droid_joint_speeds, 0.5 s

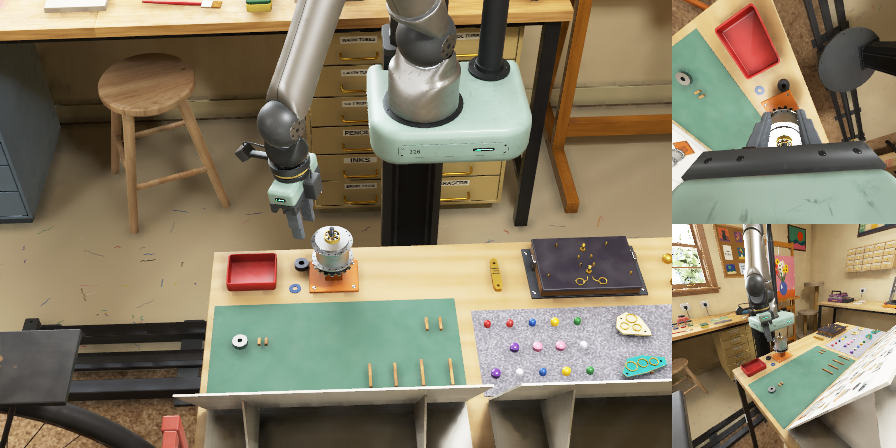R joints 42 23 6 118 6 41 -110, 396 -242 117, 3 11 -99, -93 36 1, 36. Torso joints 532. Base. Camera 1534 -172 1266, -70 -1 -71, 2 100 -3

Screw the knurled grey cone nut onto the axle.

[0.32, 0.38, 0.13, -0.05, 0.25, -0.18, -0.40, 0.67, 0.000, 0.000, 0.000, 0.000]
